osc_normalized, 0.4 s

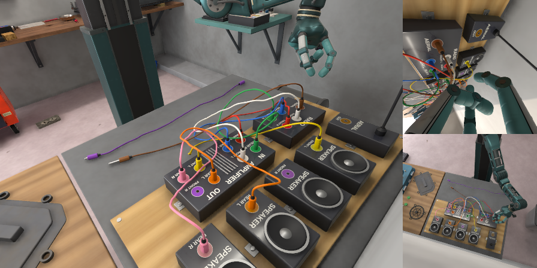R 592 219 168, 59 -52 -61, 63 -16 76, 27, tips 0 30 106, 16 9 152, -16 9 153. Base. Camera 851 -366 436, -63 48 -61, 65 76 -8

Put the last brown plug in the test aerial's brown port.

[0.321, -0.575, 0.019, -0.347, 0.201, 0.407, 0.64, 0.000, 0.000, 0.000, 0.000, 0.000, 0.000, 0.000, 0.000, 0.000, 0.000, 0.000, 0.000]
